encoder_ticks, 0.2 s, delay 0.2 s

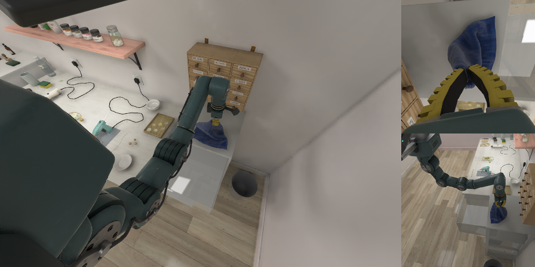R joints -89 22 46 46 1 -107 76, 61 524 1018, -2 12 -99, 24 -96 -12, 3. Torso joints 377. Base. Head 113 54. Camera 171 67 1565, -23 53 -81, 92 40 0
1031,2297,2577,2566,2063,830,2912,3,377,0,0,2048,3337,2668

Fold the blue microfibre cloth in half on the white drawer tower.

1031,2315,2569,2552,2060,824,2919,6,377,0,0,2048,3336,2667
